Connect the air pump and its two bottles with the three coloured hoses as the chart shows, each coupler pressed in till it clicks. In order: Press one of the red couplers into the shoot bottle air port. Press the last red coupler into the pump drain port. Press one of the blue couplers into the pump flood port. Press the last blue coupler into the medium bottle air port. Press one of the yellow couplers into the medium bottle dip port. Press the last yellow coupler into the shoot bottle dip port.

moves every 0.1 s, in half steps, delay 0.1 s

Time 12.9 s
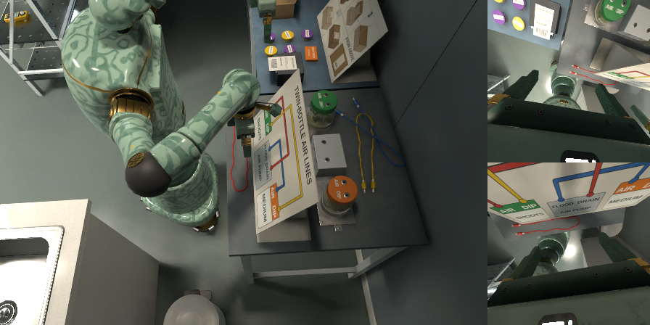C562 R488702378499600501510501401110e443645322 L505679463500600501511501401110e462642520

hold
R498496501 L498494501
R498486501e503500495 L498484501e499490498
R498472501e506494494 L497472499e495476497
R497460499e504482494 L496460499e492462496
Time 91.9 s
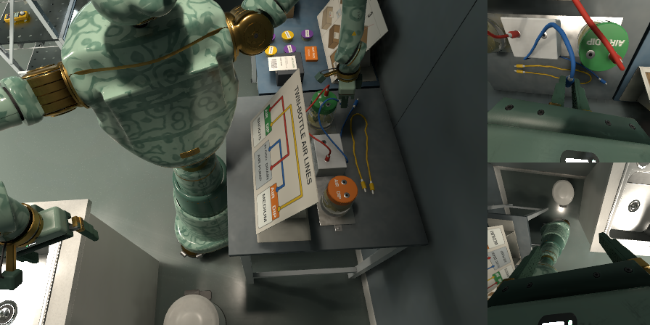C562 R400662290500600501407500464110e334615317 L571728424510599492517506598014e553606457

L477498480508534517500
L477498480511532517500e514502472
L475500481512530519500
L474500479513528523500
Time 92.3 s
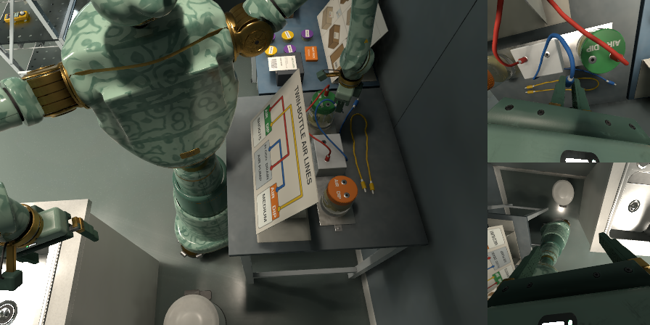C562 R400662290500600501407500464110e334615317 L566727420496600498539504592014e557603446

L476502478517524525500
L478506474519520525500
L483510471522514526500
L485512471523508527500
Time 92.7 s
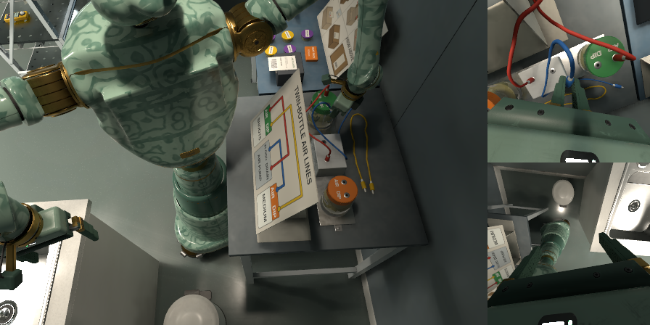C562 R400662290500600501407500464110e334615317 L562728415480598510553502585014e561610444

L488514471522500529500
L491518472522494529500
L495522474521488527500
L497524477518486527500
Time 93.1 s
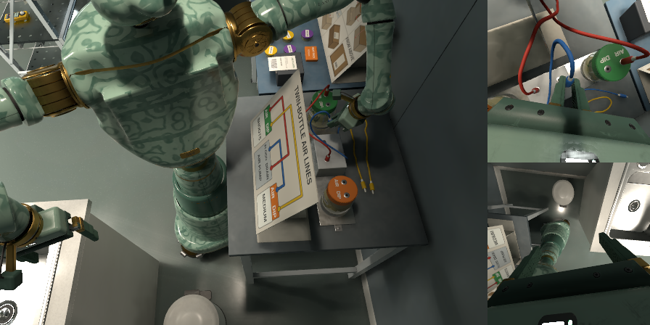C562 R400662290500600501407500464110e334615317 L559732408457587526552500585014e567628441

L497528480515484526500
L498530484515486526500
L500534490514488525500
L499536496510494520500
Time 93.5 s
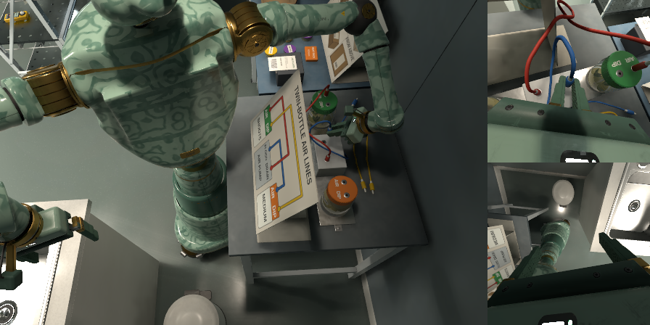C562 R400662290500600501407500464110e334615317 L558738403437572530542500591014e568652441

L498534501507500515500
L499528506504504512500
L499516506
hold
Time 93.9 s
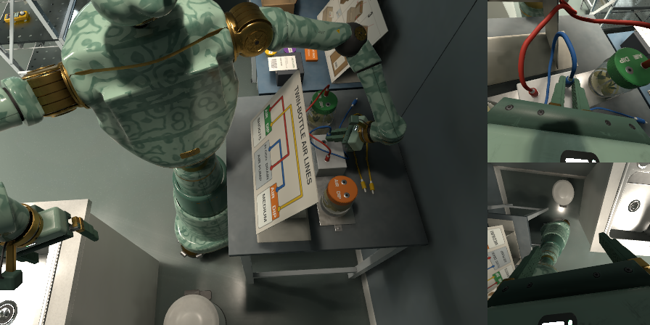C562 R400662290500600501407500464110e334615317 L558744403430564532542500591014e565667437

hold
hold
hold
L492508503501500502500
L488516504501498504500
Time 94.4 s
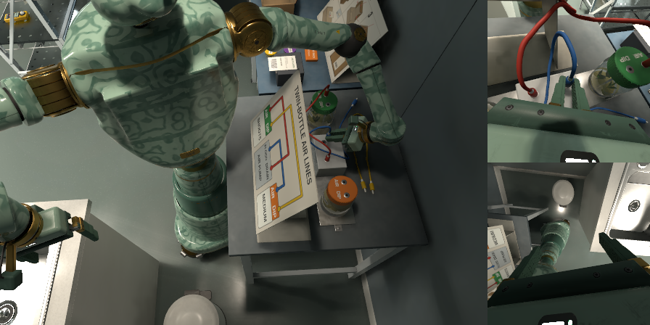C562 R400662290500600501407500464110e334615317 L558745404430563533543500590014e565668437

L491516504
L497514502
L500512500
L500510500
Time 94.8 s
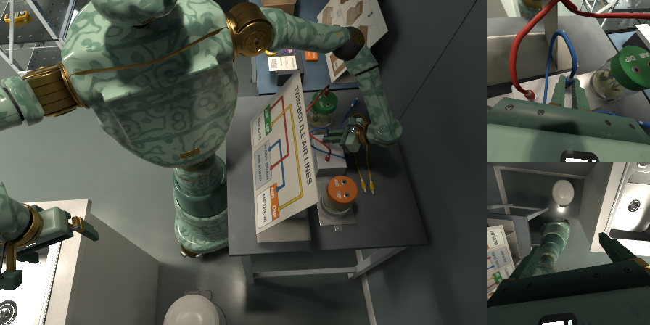C562 R400662290500600501407500464110e334615317 L556748404428562532542501591014e564671436

L500512500
L500514500
L500514500
L500516500
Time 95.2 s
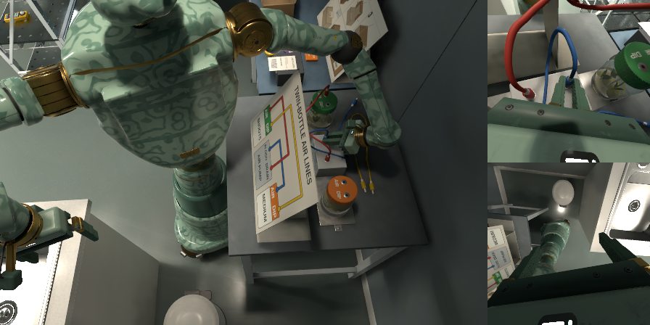C562 R399662290500600501407500464110e334615317 L556751404428561532542501591014e563673435

L501518502
L501522502
hold
hold
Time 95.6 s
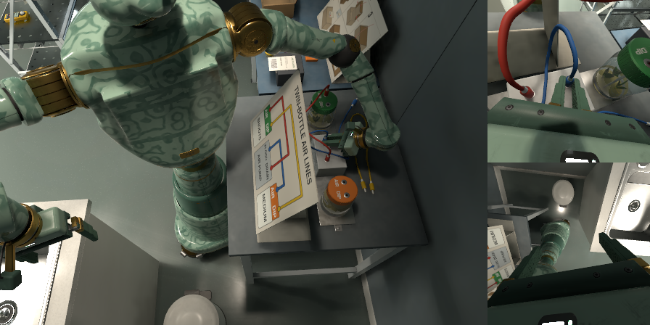C562 R399662290500600501407501464110e334615317 L556753404428561533542501591014e562676434

L500508500
L500504500
L500500500
L500498500
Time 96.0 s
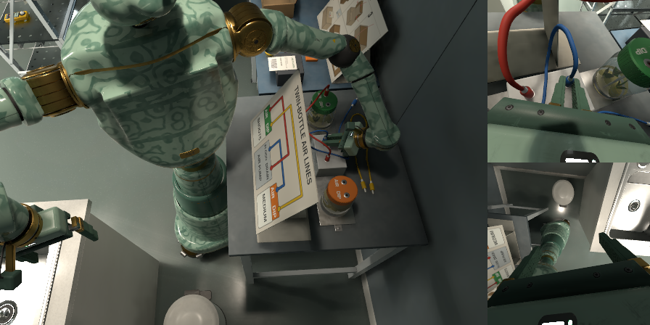C562 R399662290500600501407500464110e334615317 L556753404428561533542501591014e562675434

hold
hold
L500498500500500500514
hold
